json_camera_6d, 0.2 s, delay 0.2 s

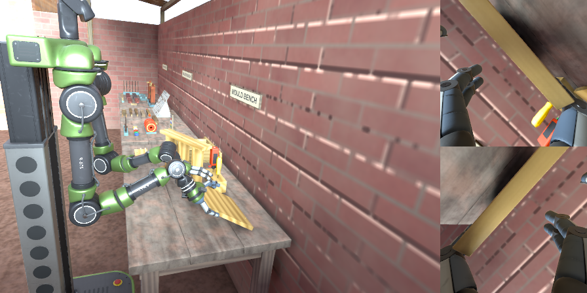R -18 223 1193, 67 34 66, -5 -87 50, 112, tips 0 -69 143, 12 60 147, -12 60 147. L -79 164 1356, 84 50 21, -44 39 81, 112, tips 0 69 143, 12 -60 146, -12 -60 147. Base. Camera 745, 8 -95 -31
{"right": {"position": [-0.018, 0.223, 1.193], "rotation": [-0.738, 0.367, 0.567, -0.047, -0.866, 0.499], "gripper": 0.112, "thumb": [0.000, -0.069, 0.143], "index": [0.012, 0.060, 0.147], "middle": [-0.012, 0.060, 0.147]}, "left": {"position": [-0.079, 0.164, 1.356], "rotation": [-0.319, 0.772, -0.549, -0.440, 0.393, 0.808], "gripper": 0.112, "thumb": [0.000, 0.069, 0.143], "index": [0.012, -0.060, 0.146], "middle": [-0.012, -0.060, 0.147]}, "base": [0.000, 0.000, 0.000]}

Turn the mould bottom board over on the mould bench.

{"right": {"position": [-0.040, 0.301, 1.231], "rotation": [-0.778, 0.287, 0.558, -0.006, -0.893, 0.450], "gripper": 0.098, "thumb": [0.000, -0.029, 0.146], "index": [0.012, 0.060, 0.147], "middle": [-0.012, 0.060, 0.147]}, "left": {"position": [-0.091, 0.250, 1.365], "rotation": [-0.341, 0.714, -0.611, -0.451, 0.446, 0.773], "gripper": 0.097, "thumb": [0.000, 0.029, 0.146], "index": [0.012, -0.060, 0.146], "middle": [-0.012, -0.060, 0.146]}, "base": [0.000, 0.000, 0.000]}
